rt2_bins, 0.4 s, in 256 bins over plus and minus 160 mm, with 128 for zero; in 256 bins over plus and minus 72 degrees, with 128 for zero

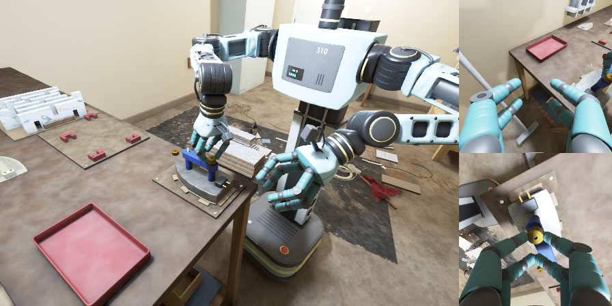R 522 -36 125, -2 -12 -99, 98 -19 0, 19, tips 18 -17 130, 19 18 131, -19 5 126, -19 -6 126. L 560 206 179, 72 -40 -57, -49 -87 0, 44, tips 19 30 131, 19 -30 131, -19 -30 131, -19 30 131. Base. Camera 862 370 491, -60 -57 -57, -71 70 5

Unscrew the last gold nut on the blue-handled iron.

0 139 132 128 128 128 212 246 128 124 131 128 134 133 128 134 132 128 122 132 128 128 128 128 128 128 155 128 128 128 128 128 128 128 128 128 128 128 128 128 128 128
